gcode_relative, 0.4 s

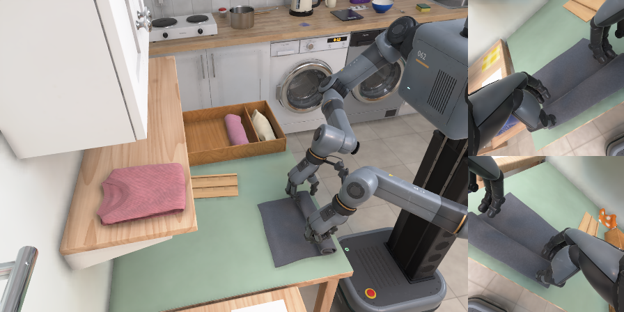R 483 25 883, -22 3 -97, 97 -1 -22, 34, tips 17 22 124, 26 72 125, 6 72 125, -13 40 67. L 485 188 884, -23 -4 -97, -97 0 23, 36, tips 17 -21 123, 26 -73 125, 6 -73 125, -13 -40 67. Base. Camera 823 735 1699, -12 -76 -64, -98 19 -5

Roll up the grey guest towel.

T1 G91 G1 X-11.5 Y-0.7 Z0.7 A-0.1 B-15.3 C0.0 S43.0
T1 M100 (thumb) -0.1 -3.9 0.0
T1 M100 (index) 0.3 3.2 0.0
T1 M100 (middle) 0.0 3.0 0.1
T2 G91 G1 X-12.3 Y0.5 Z0.2 A-0.1 B-15.5 C0.1 S43.4
T2 M100 (thumb) -0.1 2.8 0.0
T2 M100 (index) 0.3 -2.9 0.0
T2 M100 (middle) 0.0 -3.6 0.1
